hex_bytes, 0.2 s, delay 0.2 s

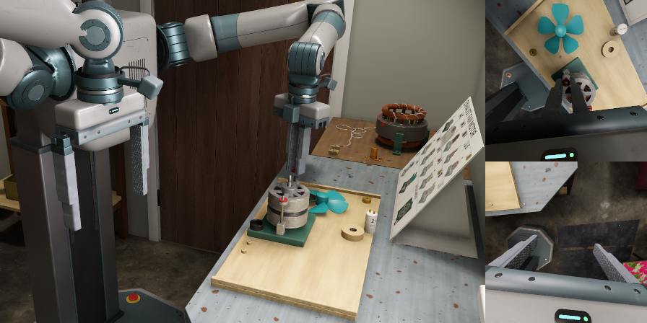R -191 372 702, 0 100 0, -54 0 -84, 128. L 145 485 1124, -1 100 0, 70 1 -72, 17. Base. Camera 635, 1 39 92, 100 -4 0

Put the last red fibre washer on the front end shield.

800800800800800800000800800800800800800E90800800800
